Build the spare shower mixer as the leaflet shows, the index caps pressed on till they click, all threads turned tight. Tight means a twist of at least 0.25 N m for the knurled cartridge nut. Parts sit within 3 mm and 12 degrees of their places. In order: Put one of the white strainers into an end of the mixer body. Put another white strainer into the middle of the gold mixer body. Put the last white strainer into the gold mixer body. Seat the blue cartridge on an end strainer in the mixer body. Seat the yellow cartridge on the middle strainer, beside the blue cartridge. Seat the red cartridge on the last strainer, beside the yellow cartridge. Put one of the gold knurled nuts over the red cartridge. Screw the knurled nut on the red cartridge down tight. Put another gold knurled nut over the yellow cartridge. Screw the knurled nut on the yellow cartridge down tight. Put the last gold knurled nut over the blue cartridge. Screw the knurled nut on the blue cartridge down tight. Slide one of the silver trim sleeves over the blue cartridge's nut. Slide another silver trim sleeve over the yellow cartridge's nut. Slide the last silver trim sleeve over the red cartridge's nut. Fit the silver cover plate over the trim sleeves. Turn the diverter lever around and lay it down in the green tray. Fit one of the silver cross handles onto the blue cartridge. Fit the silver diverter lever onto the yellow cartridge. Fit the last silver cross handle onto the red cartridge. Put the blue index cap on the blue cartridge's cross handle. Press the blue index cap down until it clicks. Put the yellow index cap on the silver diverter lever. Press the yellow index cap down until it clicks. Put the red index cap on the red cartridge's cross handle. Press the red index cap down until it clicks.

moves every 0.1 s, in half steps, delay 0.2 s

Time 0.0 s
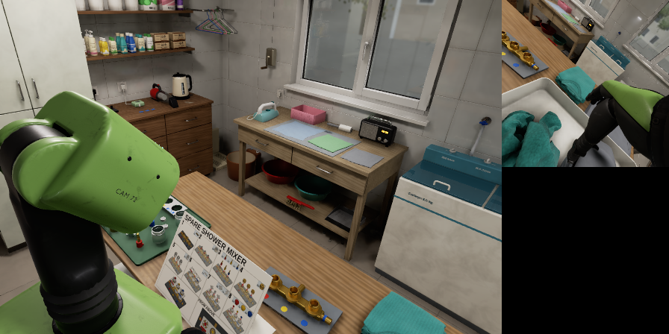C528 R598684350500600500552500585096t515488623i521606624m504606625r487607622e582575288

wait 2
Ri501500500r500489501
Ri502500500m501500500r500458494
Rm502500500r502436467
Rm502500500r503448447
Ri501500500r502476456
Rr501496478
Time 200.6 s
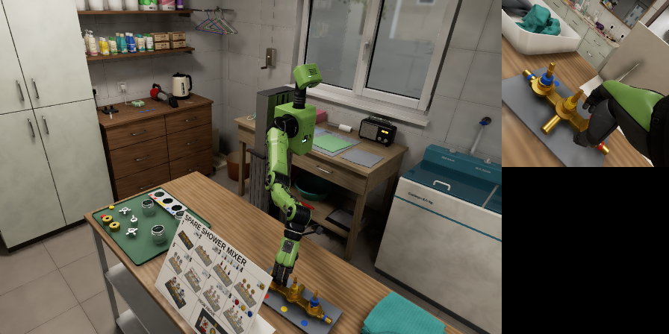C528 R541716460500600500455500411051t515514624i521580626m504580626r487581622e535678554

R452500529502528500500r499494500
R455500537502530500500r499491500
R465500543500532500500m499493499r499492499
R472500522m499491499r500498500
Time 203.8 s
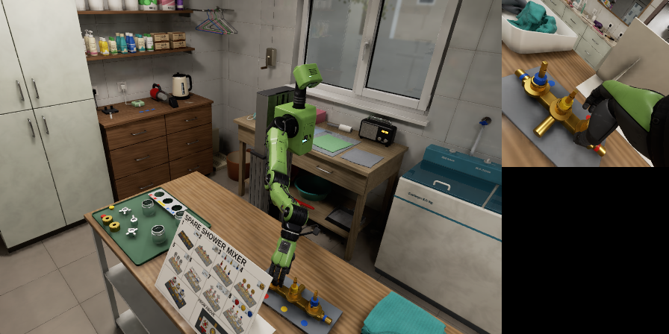C528 R538716459500600500454500411052t515514624i521580625m504580625r487581622e534677553

R462500521500522500500
R452500527502528500500r499494500
R455500537502532500500r498491500
R461500543502534500500m498493500r499491499
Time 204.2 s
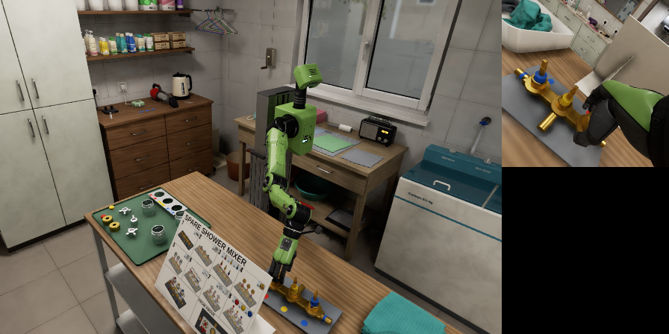C528 R537716462500600499447499415053t515514624i521580625m505584625r489588622e532681555

R468500524502520502500m498489499
R478498486502494500500i497490500m499490499r500501500
R497498462500478500500i498490500m500498500
R519500464500476500500m500502500
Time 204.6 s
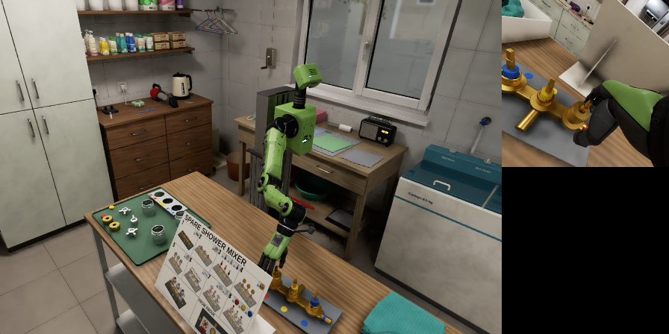C528 R529717466500600500435500424054t515514624i521585626m504579625r487578621e527683557

R532500474500476500500i500500499
R534498480500478500500i501502500
R538498491498482500500
R550500507498490500500
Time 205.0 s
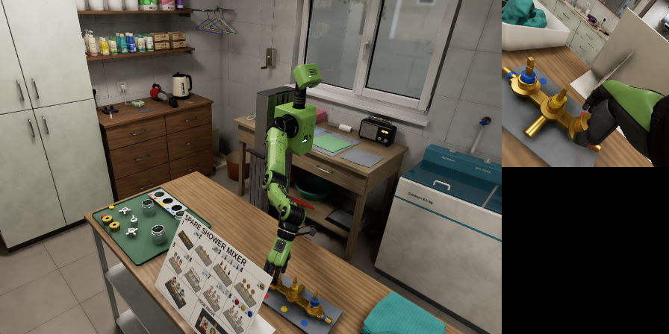C528 R533716459500600500449500414051t515514624i520578625m504580625r487580622e531677554

R532500518500500500500
R492500522500512500500
R462500523500522500500
R450500529502528500500
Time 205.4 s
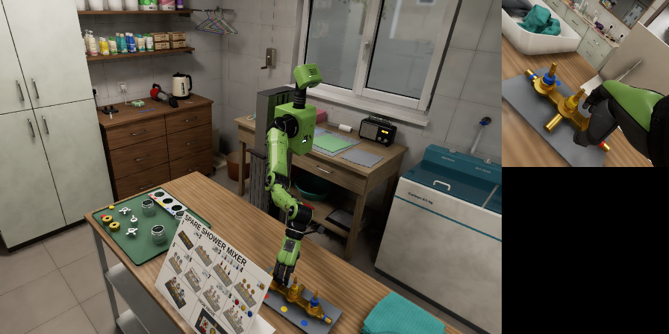C528 R541716461500600499453499412052t515514624i521580626m504580625r488584622e534679554

R453500537502532500500m500499500r499491500
R459500545502534500500r499490499
R466500534504522502500t500504500i498495500m499497500r500498500
R482498510506498506500t500513498i497484499m500497499r500498500
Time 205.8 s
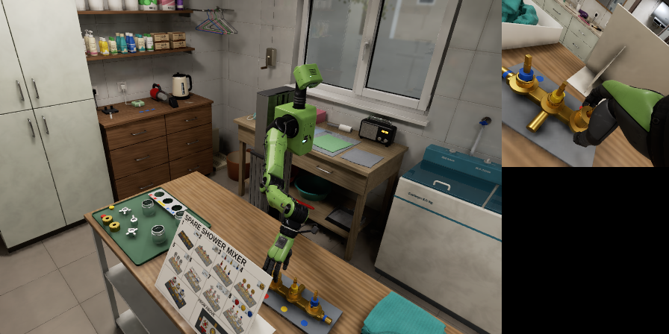C528 R533716465500600499438499422059t515514624i524586626m505588626r487581622e529682556

R492498488506480508500t501524495i498479498m500498499r501497500
R496500478506472508500t502525494i499480497m500495499
R500498480506472510500t500489501i500499500m500497500r500502500
R510496486504472510500t500481503i501505501
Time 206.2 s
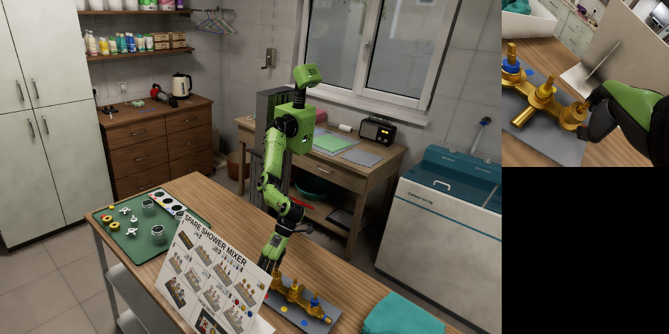C528 R527717466496600503441500419034t516530622i520577625m504582625r488577621e526682556

R516498486504472510500t501479503i502507501
R514502488506472510500t500490501
R506500492506474512500t500506500i500495500m500496501r500495500
R504500498504476512500t500507500i500495500
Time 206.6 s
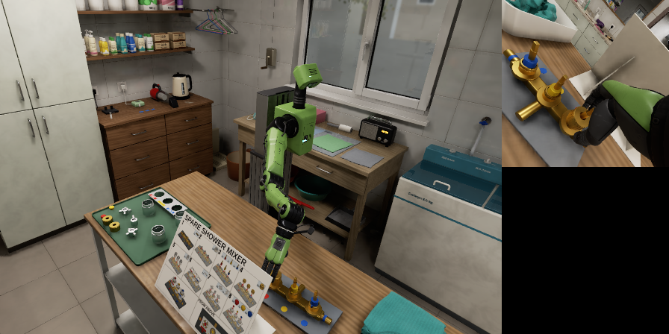C528 R529716463488599505459500409053t515512625i521580626m504580625r487580621e529680555

R506502498502478512500t500507500i500495500m500495501r500495500
R506502498502480512500t500505500i500494500m500494500r500495500
R504500500502486508500t500505500i500494500m500494500r500495500
R502498500502492504500t500505500i500499500m500494500r500495500
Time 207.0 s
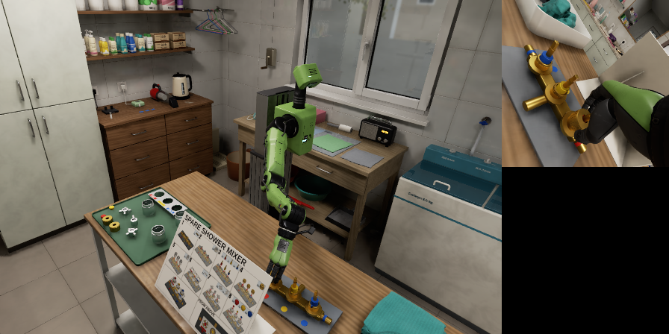C528 R530717462478597505476500403042t515518625i521575626m504575626r487574622e530680555

Rt500506499i500495499m500498499r500495500
R502500500500500500500t501518495i499489497m500495497
Rt502528491i499482495m500492496
Rt502531490i499481495m500490497
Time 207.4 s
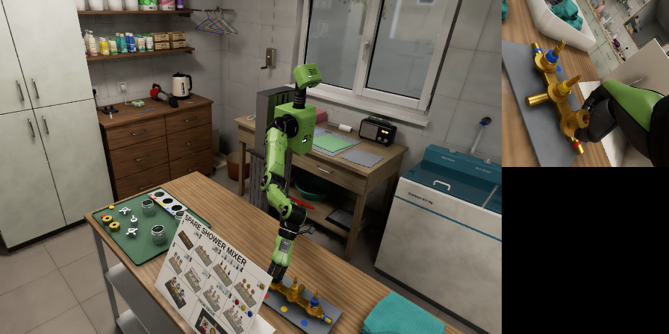C528 R530717462474597505481500402037t516521625i521573626m504572626r487568622e530680555

R500498500498506496500i500480495m500490497r500499500
R498498500498516490500m501490497
R496498500496522486500
R496498500496524486500t503530490
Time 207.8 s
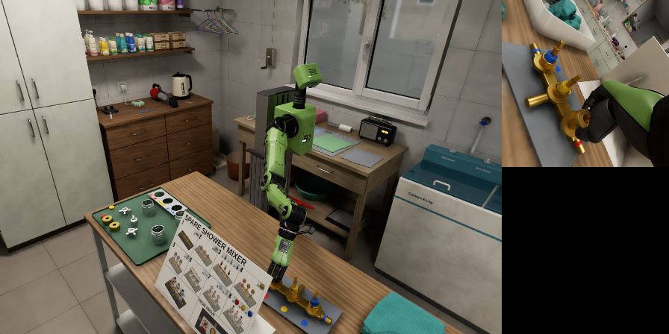C528 R530717462477597505477500403035t515522624i522572625m503572625r488566622e530680555

R496498502496520488500
Rt506531490i498482495
hold
Rt508531490
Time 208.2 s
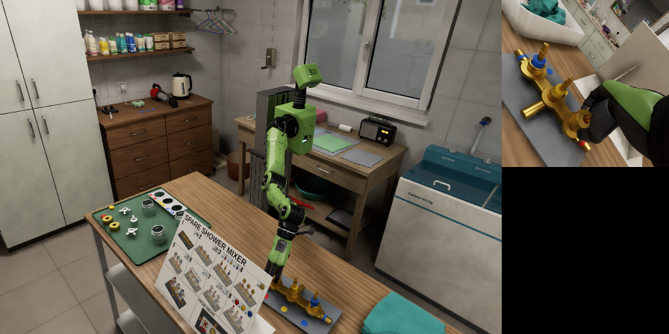C528 R530717462487599505463500407034t511522624i523571625m504572625r488566621e530679554

hold
R498498502498506496500
R496498502496518490500t509531489
R496498504494526486500
R496498504494528486500
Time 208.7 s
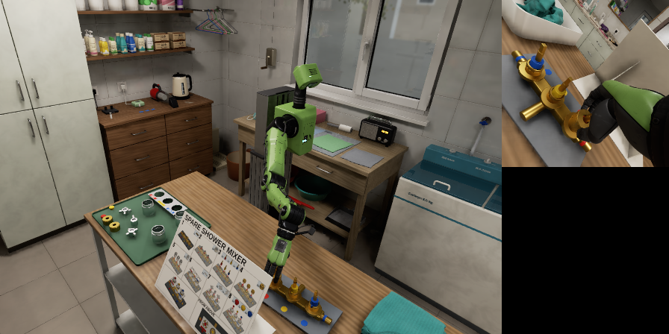C528 R530717462488599504460499408034t511522624i523571625m504572625r488566621e530679555

R496498504492528486500t511531490
R496498504492528486500
R496498504490528488500
R496500506490528488500t513531490
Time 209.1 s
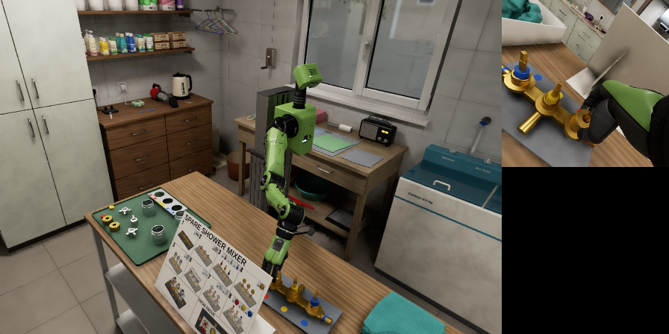C528 R530717462499600500443500418034t511523624i523571625m505572625r488566621e529679555

R496500506490528488500
R496500506490526488500
R496500506488526490500t515531489i497481494
R496500506488526490500
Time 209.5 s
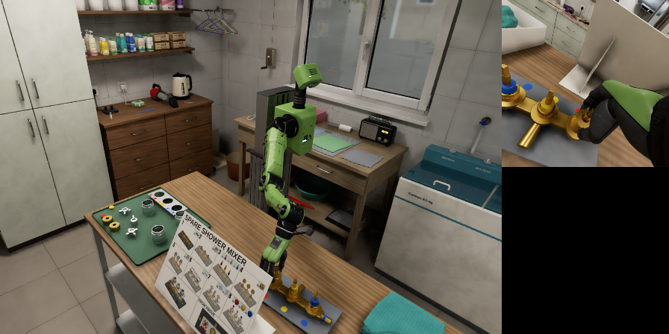C528 R530717462507599492429500430034t511523624i523571625m505572625r488566621e528681556

R498500506492520492500
R498500506496512496500t516531489i496481494m499489497
hold
hold
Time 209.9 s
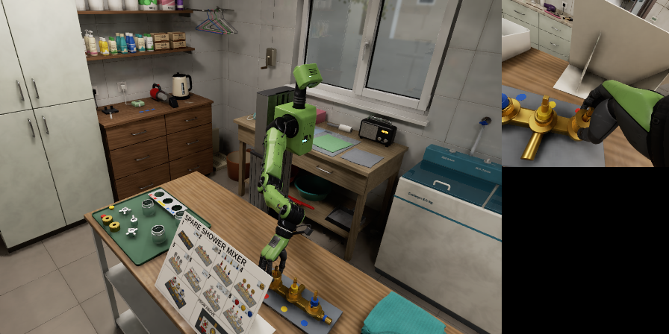C528 R530717462512598484420500440034t511523624i523571625m505573625r488566621e527683557

R496498504t512524493i498485496m500491498
Rt504508498i500494499m501498499
R500498502t498500500i501500500m501502500r500501500
R500498502500500500500t498498500i501502500m501504500r500503500
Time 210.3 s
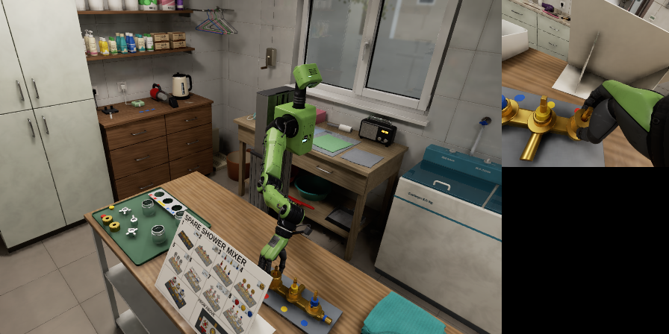C528 R530717462512598483419500441034t513523624i521572625m503571625r488566621e526684557

R500498500506492504500t499497500i501503500m500504500r500504500
R500498500512482508500t500497500i500504500m500505500r500505500
R502500498514474512500t502492500i499506500m500506500r500511500
R502500498512472514500t503494500i499504500m500503500r500510500
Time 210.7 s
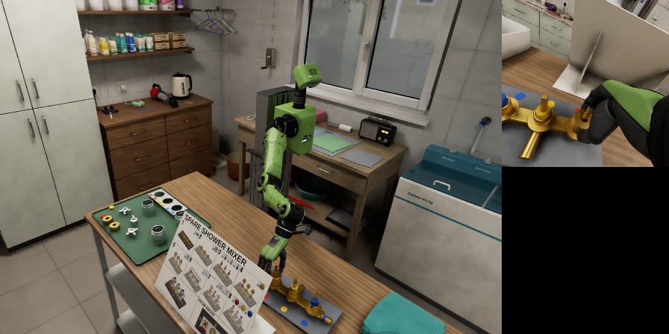C528 R530717462511598487422500438041t511519624i523575626m504576625r488569622e527683557

R504500498512472514500t503496500i499502500
R504500498512472514500t502500500
R504498498510470514500
R504498498510470514500
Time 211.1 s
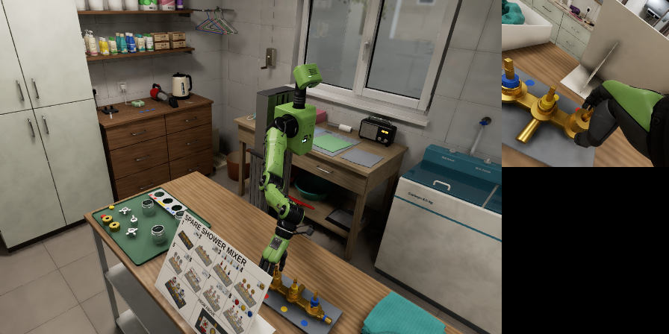C528 R530717462503600498436500423051t514514624i522580626m504580625r487579622e528681555

R502500498508470516500
R502500498508470516500
R504500500508470516500
R504500500506470516500t501504501i500496500m500496501r500496500
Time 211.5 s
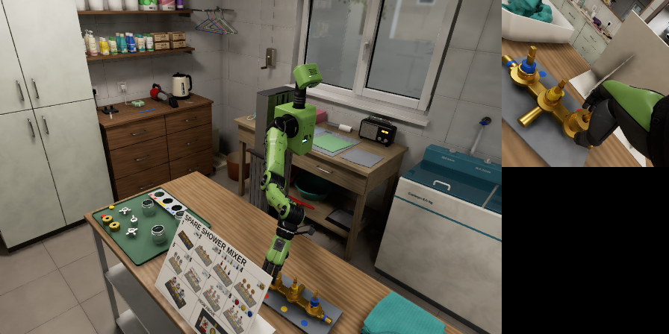C528 R530717462491600504455499410051t514514624i521580626m504580625r487580621e530679555

R504500500504472518500t501505500i500495499m500495500r500495500
R504500500504474516500t501505500i500495500m500495500r500495500
R502498500502484510500t500505500i500495500m500494500r500495500
Rm500495500r500495500
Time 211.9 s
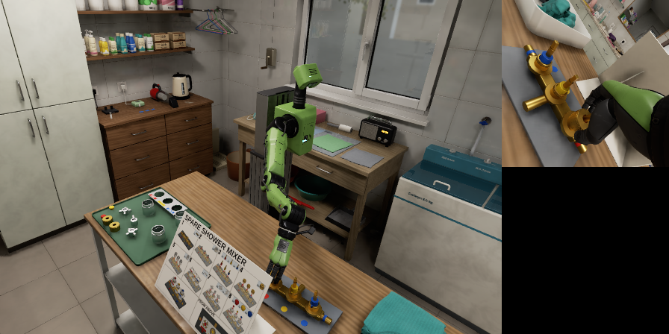C528 R530717462477597505476499403043t515518624i521576625m504576625r487576622e530680555

Rt500503500i500499500m500495500r500495500
R500500500t500505499i499496499m500499499r500495500
Rt501517496i499490498m500496498
R500500500500502498500t502528492i499483496m500493497
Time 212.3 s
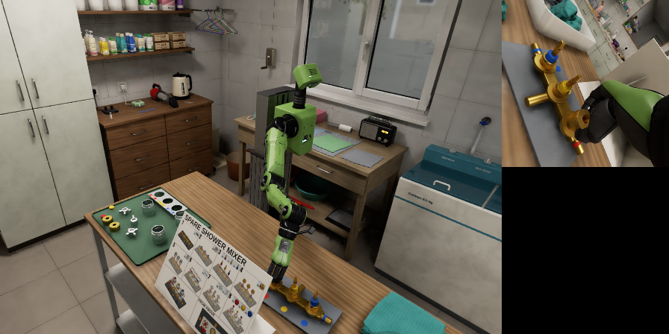C528 R530717462474597504481499402038t515520625i521574626m504572626r488570622e530681555

R500500500500510494500t503530490i500482495m500491497
R498498500498520488500t503530490i499481495m501490497r500499500
R496498500496524486500i499481495
R496498500494526486500r500499500
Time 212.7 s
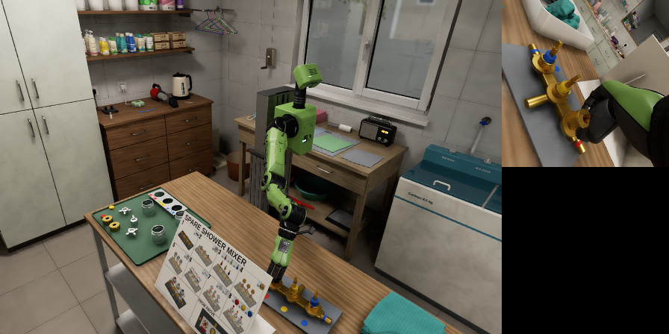C528 R530717462478597506476500403035t514523624i522572625m504572625r488567622e530680555

R494498502494526486500t506530490
R494498502494528486500
R494498504494528486500t510530490
R494498504494528486500
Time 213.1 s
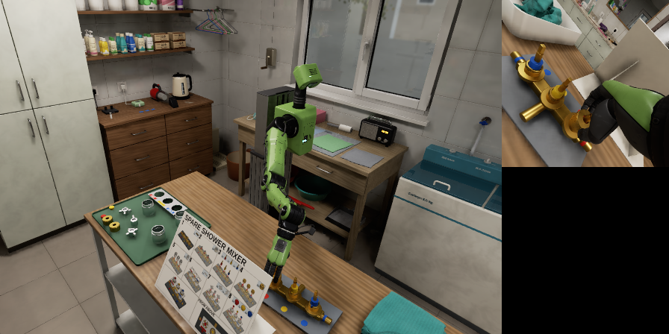C528 R530717462490599504458499409034t510523624i522571625m505572625r488566621e530679555

R494498506492528486500t514530490m499489497
R494498506492530486500
R492500508492530486500t517531490
R492500508490530488500
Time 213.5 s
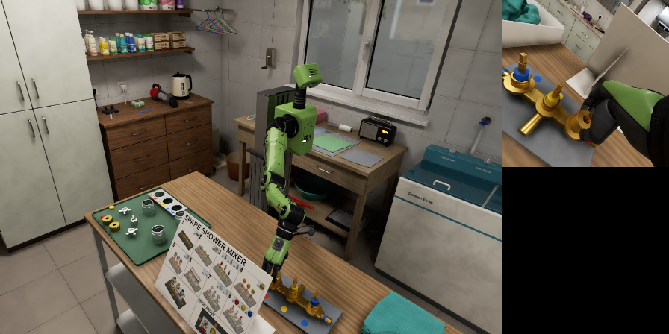C528 R531717462500600499442499419034t506523623i523570625m504573625r488566621e529680555

R498500506488528488500t518531490m500491498
R498500506490526488500
R498500506490526490500t520531490i497482495
R498500506488524490500t522531490
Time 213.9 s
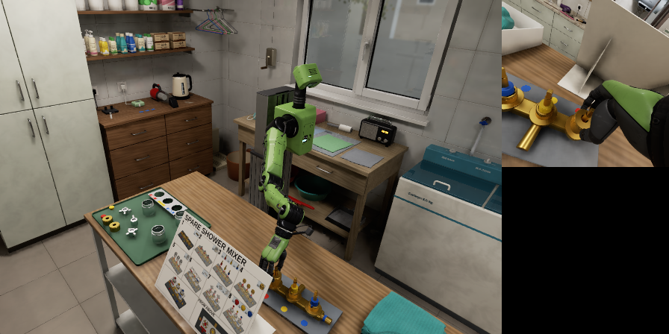C528 R530717462508599491427500432033t506524623i523571625m503571625r488566621e528681556

R498500504492516494500
Rt524531489
hold
hold
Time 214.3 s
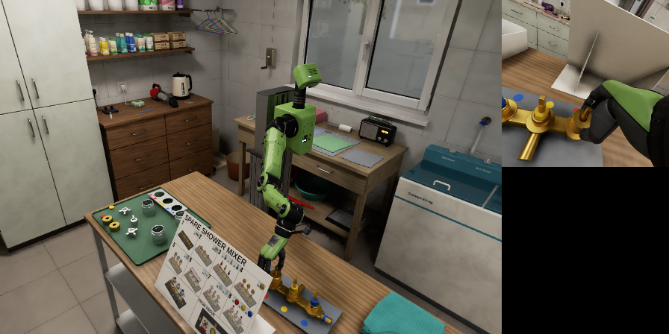C528 R529717463512598484419500441032t508524623i522572625m503568625r488566621e526683557

R502502498500500500500
hold
hold
Ri497480494m500495498
Rt512519495i498488497m500497499
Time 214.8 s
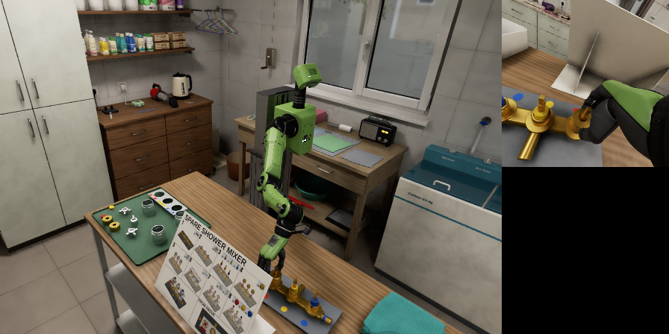C528 R529717463512598484419500441031t509524623i522572625m503568625r488566621e526683557

Rt503503500i500498500m500499500
Rt500499500i501501500m500501500r500501500
Rt501498500i501503500m500502500r500503500
Rt503497500i500504500m500504500r500505500
R500502500t504493500i500506500m500506500r500509500
Rt506487501i500510500m501512500r500512500
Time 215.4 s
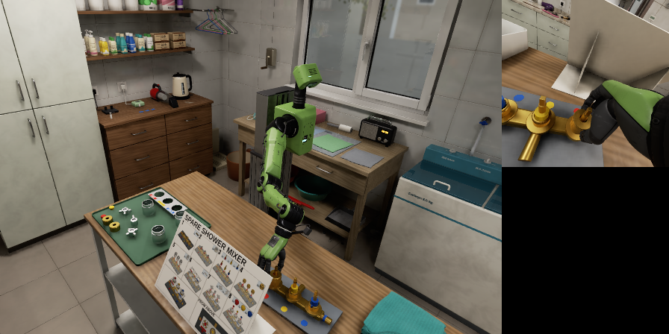C528 R529717463512598484419500441036t506521623i522574626m503570625r488567621e526683557

Rt505490501i499507500m501512500r500512500
Rt504495501m501507500
hold
Rt502501500
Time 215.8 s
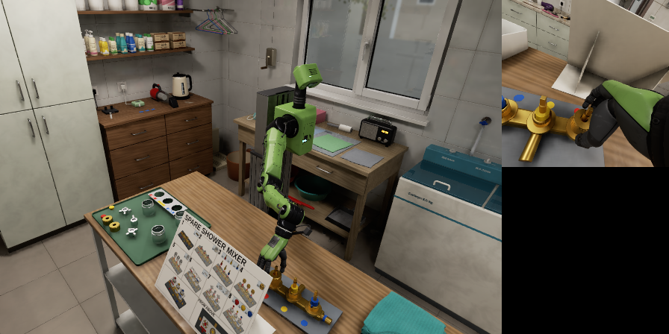C528 R529717462512598484419500441057t512511624i522583626m503581625r488580622e526683557

hold
hold
R502484500
R504468500502496502500
R504454500506486506500
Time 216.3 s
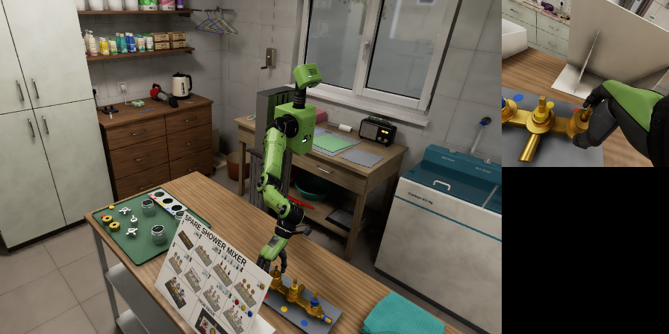C528 R529717463512598484419500441058t515511624i521583626m504583625r487583622e526683557

R502446500512476510500
R504444498512472512500
R504446498512470512500
R504448500510470512500
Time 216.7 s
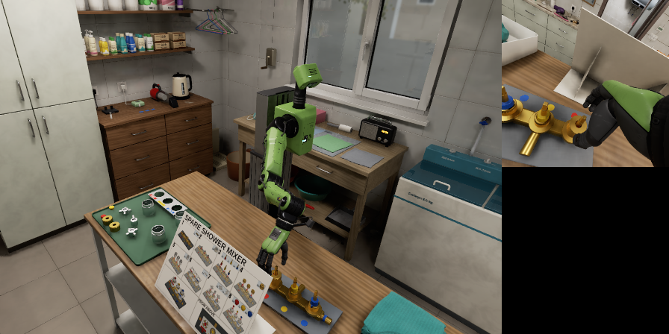C528 R530707463508599491427500432058t515511624i521583626m504583625r487583622e527679555

R506454504510474512500
R516468514506484508500
R522482522
R518494516
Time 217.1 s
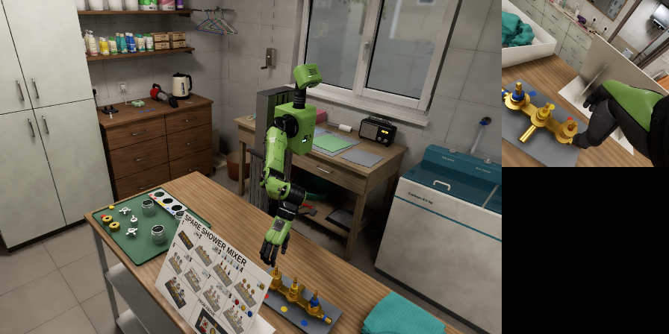C528 R531696463501600499442500418058t515511624i521583626m504583625r487583622e528674553

hold
hold
hold
hold
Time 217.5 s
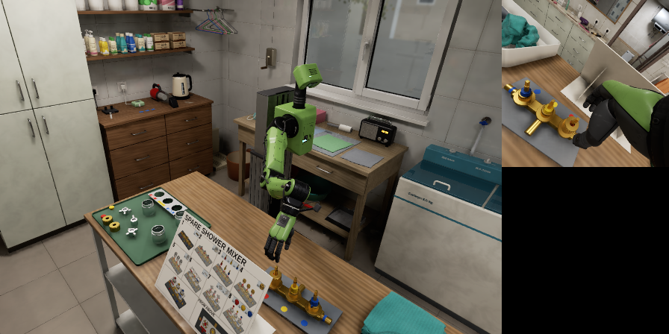C528 R533695466500600499443500418058t515511624i521583626m504583625r487583622e529675553

hold
hold
R498498500
hold
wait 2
